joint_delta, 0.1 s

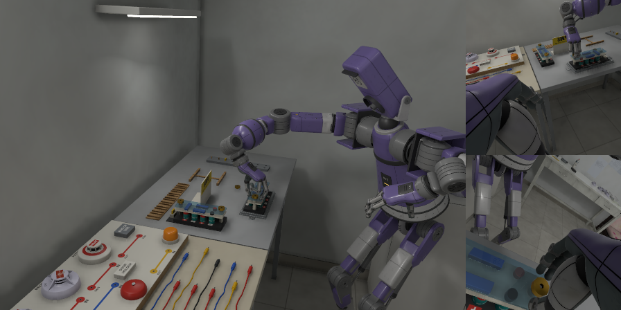R joints 117 40 -101 64 131 -91 -109, 519 -209 908, -1 2 -100, -63 77 3, 33, tips 15 23 124, 24 71 125, 7 71 126, -10 40 66. L joints 119 96 -77 115 129 -73 -13, 361 297 1062, -27 -32 -91, -76 65 0, 96, tips 15 12 123, 21 -106 124, 4 -106 125, -13 -107 122. Torso joints 402. Base. Camera 1233 985 1582, -42 -84 -35, -90 43 5

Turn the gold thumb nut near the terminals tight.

R510409472415451366285501t500500500m500500500r500500500 L501500501500501499501500 T499 B500500500
